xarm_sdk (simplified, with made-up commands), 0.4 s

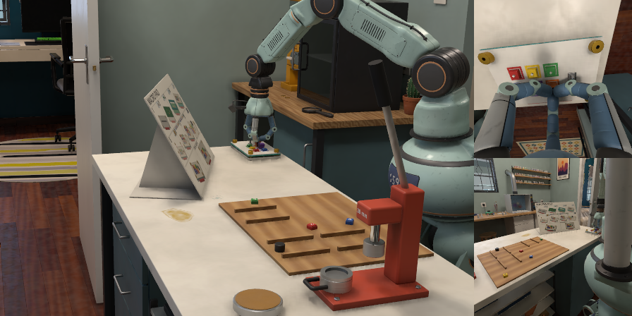R 293 -513 36, 0 0 -100, -58 -82 0, 3, tips 0 -10 131, 8 5 131, -8 5 131. Base. Camera 1094 1587 590, -32 -91 -26, -95 32 2
arm.set_servo_cartesian([292.6, -512.6, 35.9, -179.8, 0.1, -35.3])
arm.set_gripper_position(20)
arm.move_thumb(0.0, -9.8, 131.3)
arm.move_index(8.1, 4.8, 131.4)
arm.move_middle(-8.5, 4.9, 131.3)
base.move(0.0, 0.0, 0.0)

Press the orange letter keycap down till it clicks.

arm.set_servo_cartesian([292.3, -512.2, 30.6, -179.7, 0.4, -35.3])
arm.set_gripper_position(0)
arm.move_thumb(0.0, -5.5, 129.1)
arm.move_index(1.5, 0.6, 127.1)
arm.move_middle(-1.5, 0.9, 127.3)
base.move(0.0, -0.1, 0.0)
